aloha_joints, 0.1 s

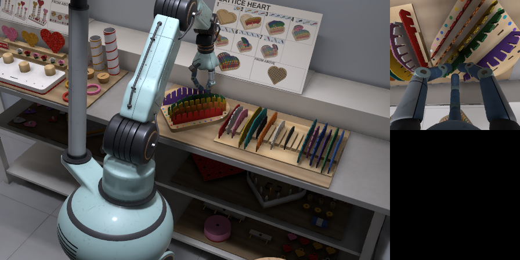R joints -31 32 86 -9 57 -43, 453 273 906, -2 -6 -100, 20 98 -6, 15, tips 0 -16 147, 13 8 147, -13 8 146. Torso joints 231. Base. Camera -546 -914 1906, 49 62 -61, 78 -62 0
[-0.546, 0.564, 1.504, -0.152, 0.987, -0.742, 0.11, 0.000, -0.016, 0.147, 0.013, 0.008, 0.147, -0.013, 0.008, 0.146, 0.231, 0.000, 0.000, 0.000]

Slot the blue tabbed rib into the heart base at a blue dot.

[-0.447, 0.542, 1.530, -0.132, 0.978, -0.931, 0.11, 0.000, -0.016, 0.147, 0.013, 0.007, 0.147, -0.013, 0.008, 0.147, 0.231, 0.000, 0.000, 0.000]
